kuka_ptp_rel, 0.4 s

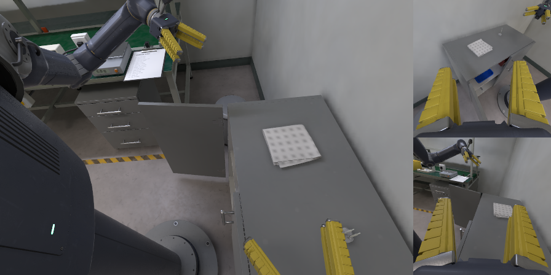R joints 1 60 -21 128 142 -41 113, 402 -175 1029, 23 97 -9, 97 -22 3, 110. L joints -7 53 25 115 -96 88 -63, 458 406 1059, 44 -79 -42, -81 -55 18, 110. Camera 280 -199 1406, 17 58 -80, 91 -40 -10

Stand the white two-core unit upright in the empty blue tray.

R: PTP_REL {A1 -0.88, A2 0.31, A3 0.55, A4 0.35, A5 0.34, A6 0.10, A7 -0.51}
L: PTP_REL {A1 18.71, A2 3.76, A3 -20.87, A4 6.11, A5 -6.54, A6 1.33, A7 21.65}
